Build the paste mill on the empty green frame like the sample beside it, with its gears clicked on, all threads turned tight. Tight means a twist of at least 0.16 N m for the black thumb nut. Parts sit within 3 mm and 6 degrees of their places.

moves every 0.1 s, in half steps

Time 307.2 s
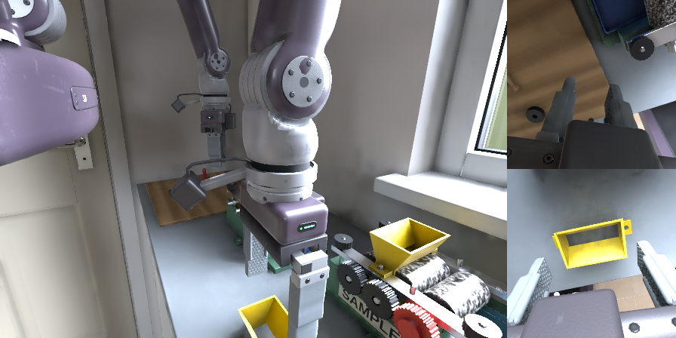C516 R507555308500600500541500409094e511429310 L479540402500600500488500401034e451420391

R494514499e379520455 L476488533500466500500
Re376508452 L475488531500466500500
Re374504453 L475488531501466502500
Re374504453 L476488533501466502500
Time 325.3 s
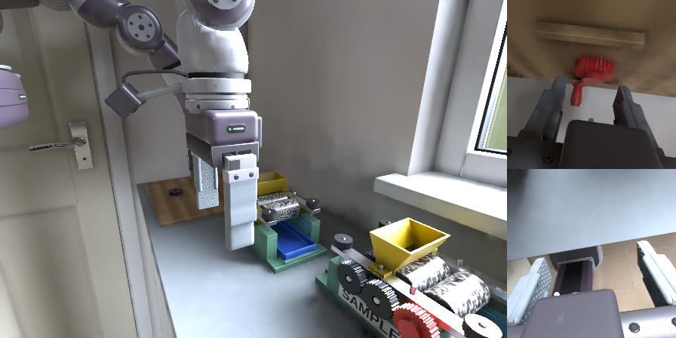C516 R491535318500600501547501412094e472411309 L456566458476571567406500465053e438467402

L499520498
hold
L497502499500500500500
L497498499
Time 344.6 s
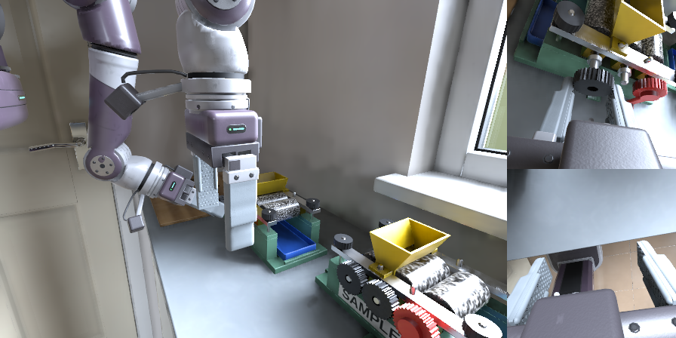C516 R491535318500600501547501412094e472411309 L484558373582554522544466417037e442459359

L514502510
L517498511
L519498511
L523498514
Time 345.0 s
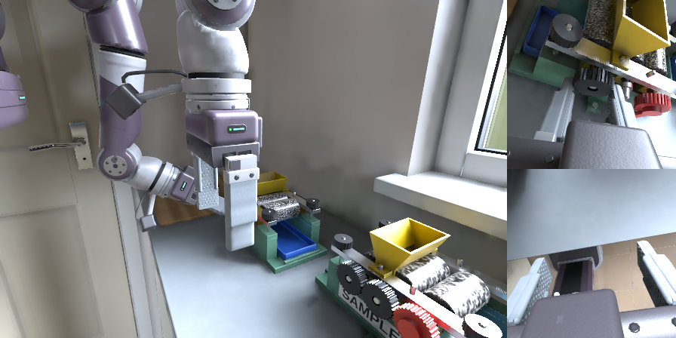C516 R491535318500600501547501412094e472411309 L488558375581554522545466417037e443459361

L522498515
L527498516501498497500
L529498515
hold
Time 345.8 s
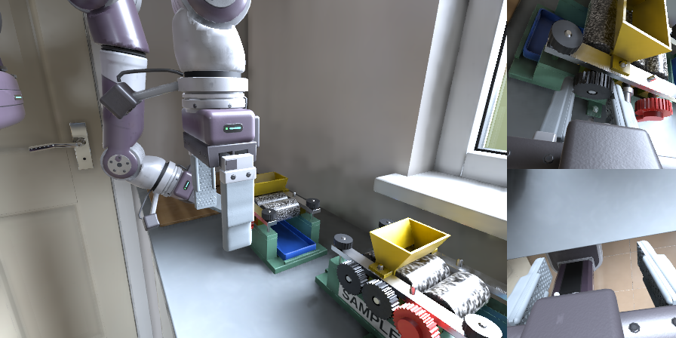C516 R491535318500600501547501412094e472411309 L489558375581554522545467417036e443459363

L492498495
L490498495
hold
hold
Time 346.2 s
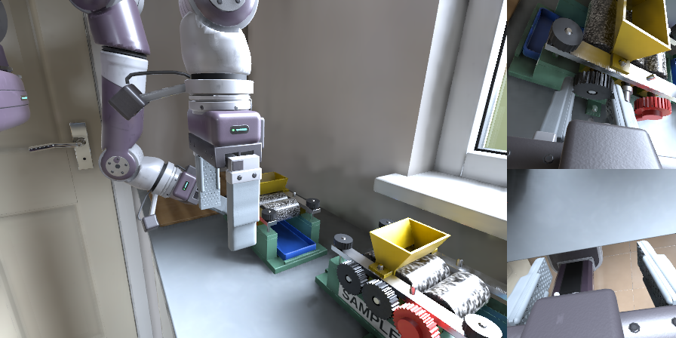C516 R492536318500600501547501412094e472411309 L489558375582553523545466418036e443459361

L492498498500500500510
L496498501500500500508
hold
hold
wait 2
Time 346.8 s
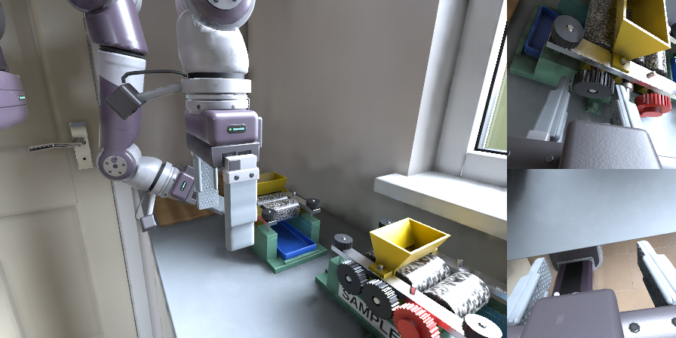C516 R491535318500600501547501412094e472411309 L488558375582553523545466418044e442459361

L497498499
L486498493
L475494490
L472482497496492501500
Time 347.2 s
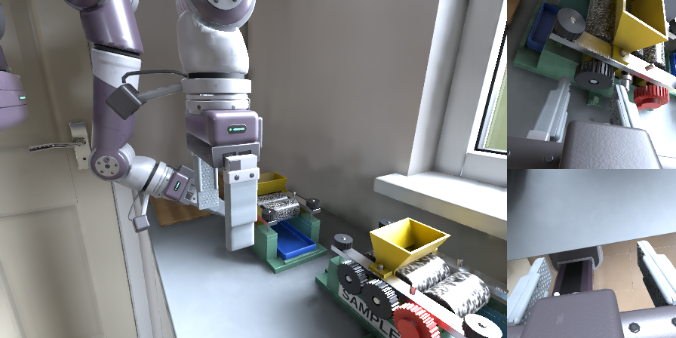C516 R491535318500600501547501412094e472411309 L485557373581553523546466418044e442459360

L474470508491482504500
L482462519486474504500
L491460527484470505500
L496464531482468505500
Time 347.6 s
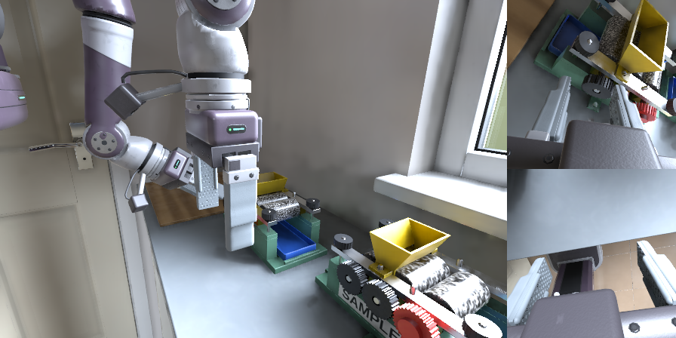C516 R491535318500600501547501412094e472411309 L482550378574559532562459433044e440448358

L498470530483468504500
L499474532483468504500
L502478532482468502500
L504484531482468502500
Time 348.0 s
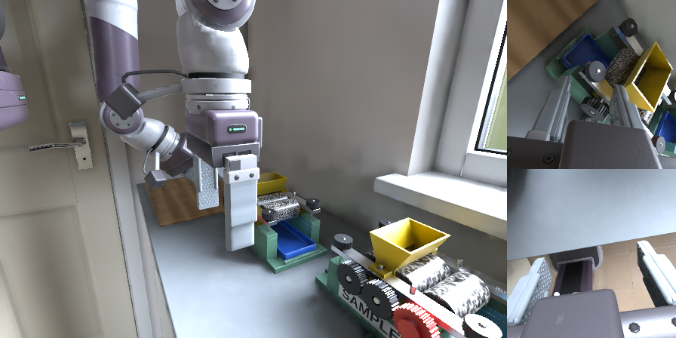C516 R491535318500600501547501412094e472411309 L482545385564566540576453456044e439439361

L505486533482468502509
L505490533481468500500
L506492532480468499500
L509496532480470499500
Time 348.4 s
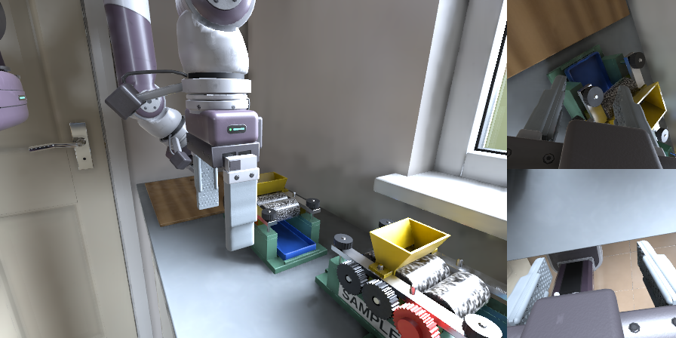C516 R491535318500600501547501412094e472411309 L484543392553572544584448483053e439434366

L512498533480470499500
L512502533479470497500
L512502533479472497500
L513504535478472495500
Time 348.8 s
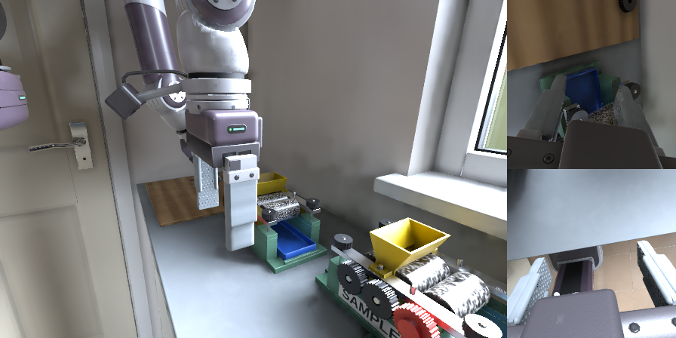C516 R491535318500600501547501412094e472411309 L487544398546578543584446507053e440433372

L515506533480472494500
L515510533480472494500
L519510533477472494500
L519512533476472492500
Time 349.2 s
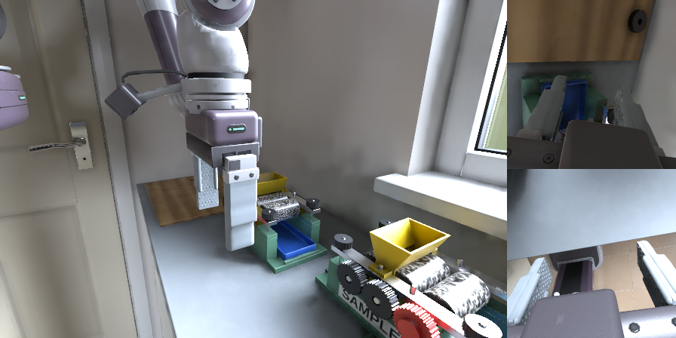C516 R491535318500600501547501412094e472411309 L492546407540584537576447538053e441434379

L519512533477474491500
L520512535477474491500
L520514535476474489500
L522514533476476489500
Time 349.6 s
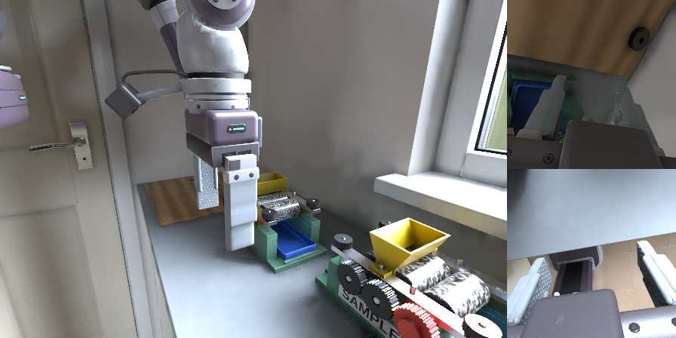C516 R491535318500600501547501412094e472411309 L496549413540587531564450559053e441438387

L522514533476478489500
L525516534475476488500
L525514534476476485500
L525514534476478485500
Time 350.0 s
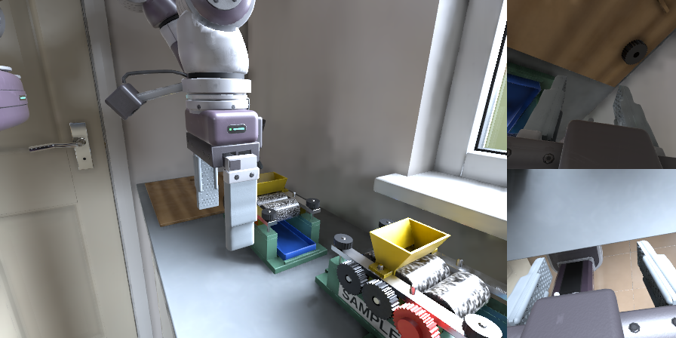C516 R491535318500600501547501412094e472411309 L503553422543588520545459579053e441445395

L525514534476480485500
L526514536475480483500
L526512536475480483500
L526510536475480483500
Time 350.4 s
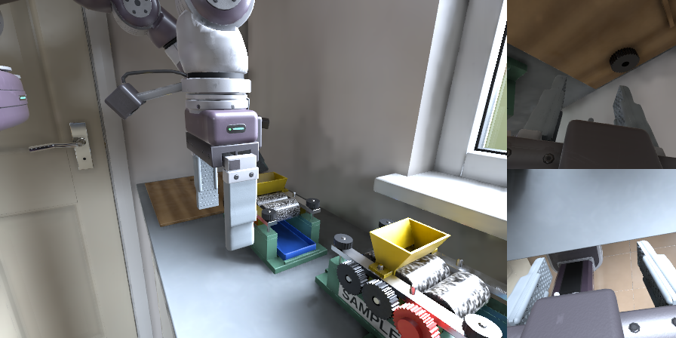C516 R491535318500600501547501412094e472411309 L509557430551585511528472592053e438455402

L527508535474480481500
L526506536475482480500
L526504536474484479500
L525502534476484478500
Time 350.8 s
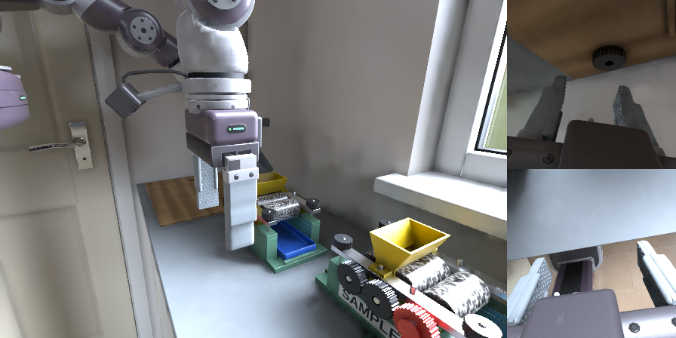C516 R491535318500600501547501412094e472411309 L515558438562578502512489599053e435466408

L522502533477486479500
L516504525482490483500
L509508513488494489500
L503506505
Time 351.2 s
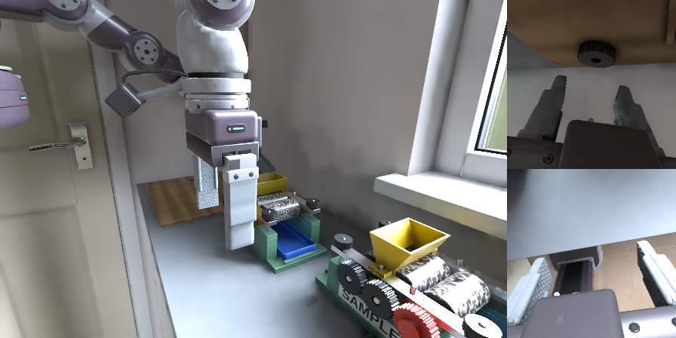C516 R491535318500600501547501412094e472411309 L518560443570571497505500600053e433475413

hold
hold
hold
L501504497
L502512496
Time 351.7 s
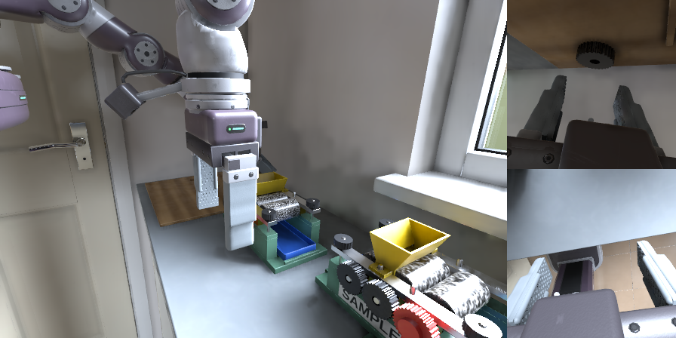C516 R491535318500600501547501412094e472411309 L518561443570571497505500600053e433477413

L499524496
L498530497
L498526497
L499516498
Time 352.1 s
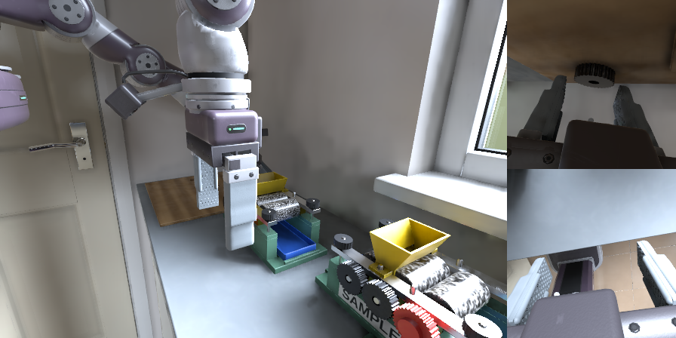C516 R491535318500600501547501412094e472411309 L519567443570571497505500600053e433483413

L497508499
hold
hold
L498496497500498500460
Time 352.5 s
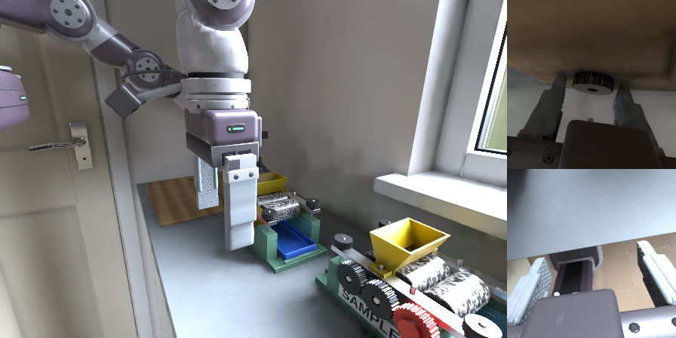C516 R491535318500600501547501412094e472411309 L519568443570571497505500600053e433485412

L498496497500498500460
L497498499502500499464
L497498499
hold
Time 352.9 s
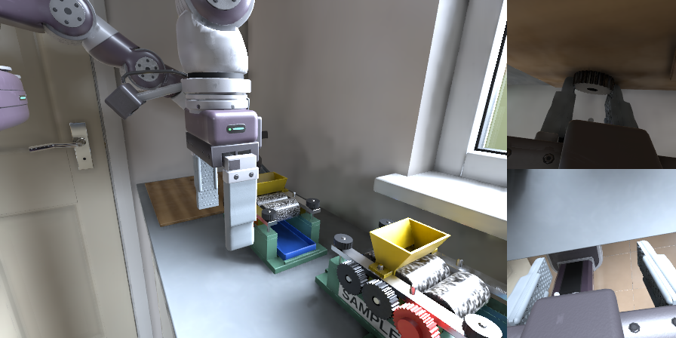C516 R491535318500600501547501412094e472411309 L519568443570571498504499600034e433484412

hold
L499484498
L498470497501500502500
L490460485508504509500
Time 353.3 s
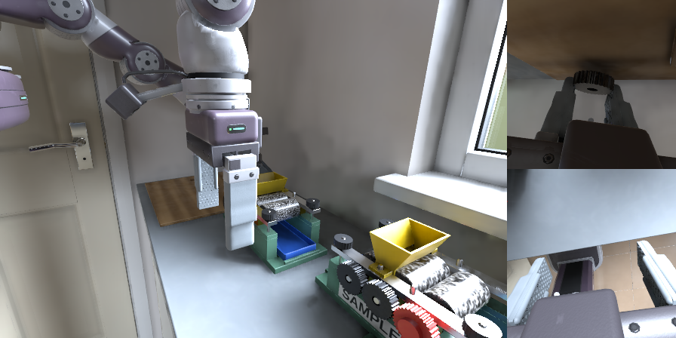C516 R491535318500600501547501412094e472411309 L519564442569572498504498600034e433481412

L479456471518506517500
L473458463524508522500
L471462459527510523500
L470466458527512523500
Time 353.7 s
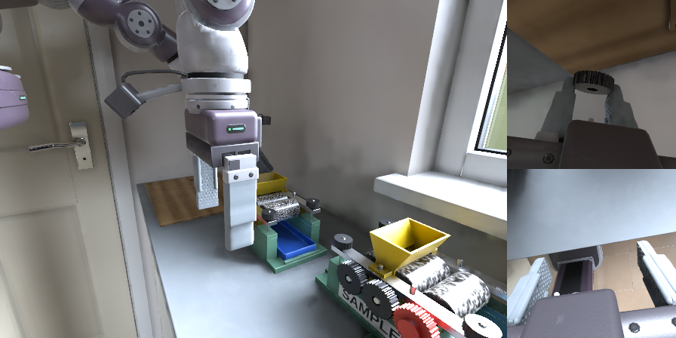C516 R491535318500600501547501412094e472411309 L514557436560580507511483598034e436463406

L470468458529514522500
L470468458529514519500
L469470456528514517500
L467472457528518517500
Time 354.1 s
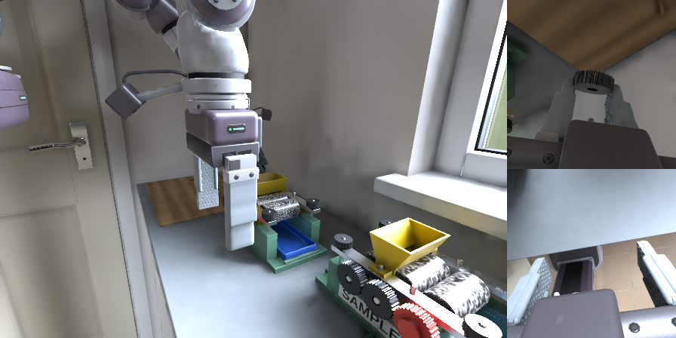C516 R491535318500600501547501412094e472411309 L508549426548585521526463589034e439448398

L467472457530520516500
L469474456530520514500
L469476456529520512500
L470476458528522510500
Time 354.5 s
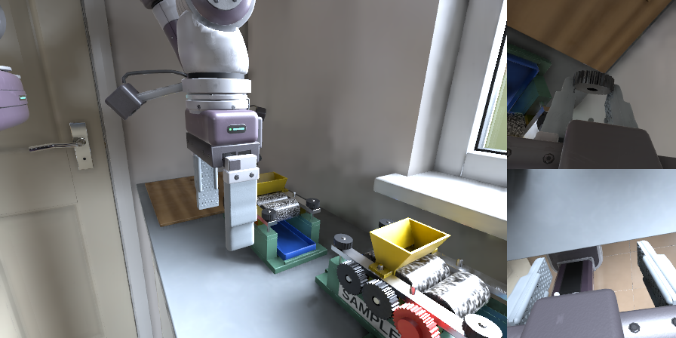C516 R491535318500600501547501412094e472411309 L501544416544583533543448574034e440438389

L470478458527524509500
L472480456526524507500
L474482457525524505500
L474484457527526504500
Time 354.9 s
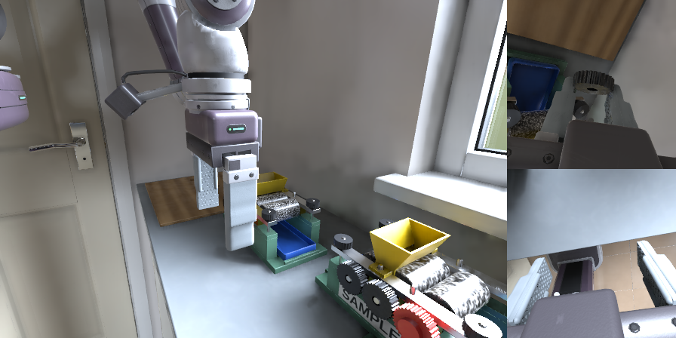C516 R491535318500600501547501412094e472411309 L496540408547579540556439556034e439433380

L474486457525528502500
Re500502500 L477488458522528500500e496494469
L479490457521530499500e499496472
L481494457519530497500
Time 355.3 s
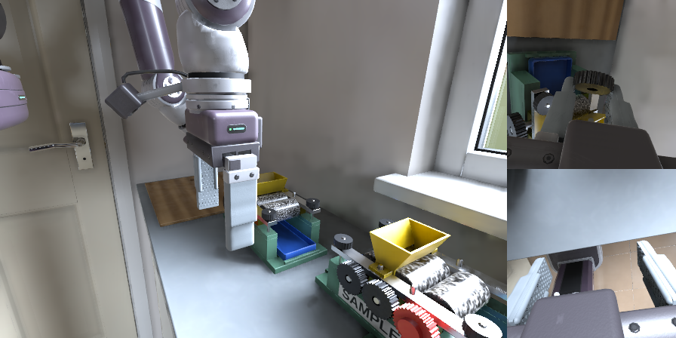C516 R491535318500600501547501412094e472411309 L491538397557571542566430527034e437431372

L481496457518530495500
L481498457518532495500
L481500457517532493500
L483504456514532493500
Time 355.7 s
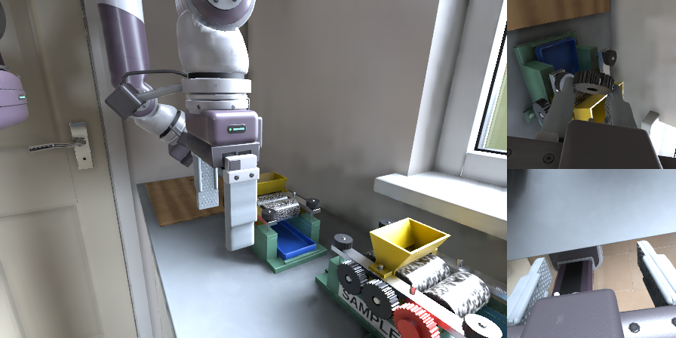C516 R491535318500600501547501412094e472411309 L487538387569562537567426501034e436433367

L486508457513534491500
L487510458511534491500
L490512459510534489500
L490518459507534488500
